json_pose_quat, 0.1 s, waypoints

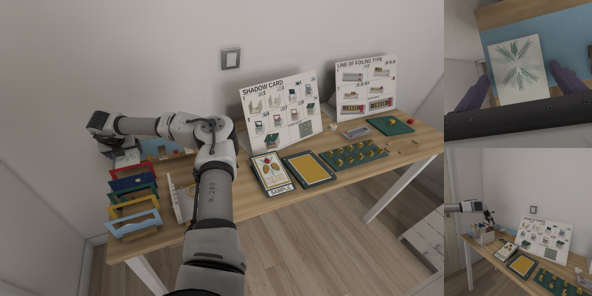R 911 105 84, 43 -3 -90, -6 -100 0, 99. Camera 247 -31 626, 69 -28 -67, -37 -93 0
{"arm": {"position": [0.911, 0.105, 0.084], "rotation": [0.009, 0.974, -0.029, 0.223], "gripper": 0.099}}

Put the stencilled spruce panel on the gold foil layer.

{"arm": {"position": [0.915, 0.104, 0.073], "rotation": [0.006, 0.975, -0.027, 0.222]}}
